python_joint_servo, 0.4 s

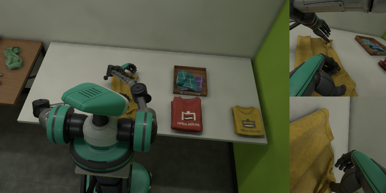R joints 85 -7 -102 40 33 -83 39, 661 -77 835, -1 -76 -65, 100 4 -7, 41, tips 15 19 124, 21 75 125, 4 75 126, -12 75 122, -27 76 109. L joints 56 45 -84 126 5 -43 122, 402 -72 851, 0 -79 -62, -100 -2 2, 40, tips 15 -20 124, 21 -75 125, 4 -74 125, -12 -75 122, -28 -77 109. Torso joints 230. Base. Camera -513 -232 2262, 57 3 -82, 9 -100 2
right.servo_j([1.483, -0.122, -1.788, 0.692, 0.579, -1.444, 0.688])
right.gripper.move(0.041)
right.move_thumb(0.015, 0.019, 0.124)
right.move_index(0.021, 0.075, 0.125)
right.move_middle(0.004, 0.075, 0.126)
right.move_ring(-0.012, 0.075, 0.122)
right.move_little(-0.027, 0.076, 0.109)
left.servo_j([0.970, 0.788, -1.474, 2.203, 0.089, -0.750, 2.134])
left.gripper.move(0.040)
left.move_thumb(0.015, -0.020, 0.124)
left.move_index(0.021, -0.075, 0.125)
left.move_middle(0.004, -0.074, 0.125)
left.move_ring(-0.012, -0.075, 0.122)
left.move_little(-0.028, -0.077, 0.109)
torso.move(0.230)
base.move(0.000, 0.000, 0.000)

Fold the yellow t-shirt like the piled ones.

right.servo_j([1.511, -0.041, -1.667, 0.832, 0.564, -1.483, 0.694])
right.gripper.move(0.044)
right.move_thumb(0.015, 0.017, 0.124)
right.move_middle(0.004, 0.077, 0.126)
right.move_ring(-0.012, 0.077, 0.122)
right.move_little(-0.027, 0.079, 0.109)
left.servo_j([1.110, 0.817, -1.510, 2.272, 0.237, -0.844, 2.034])
left.gripper.move(0.056)
left.move_thumb(0.015, -0.012, 0.124)
left.move_index(0.021, -0.083, 0.125)
left.move_middle(0.004, -0.082, 0.125)
left.move_ring(-0.012, -0.083, 0.122)
left.move_little(-0.028, -0.084, 0.109)
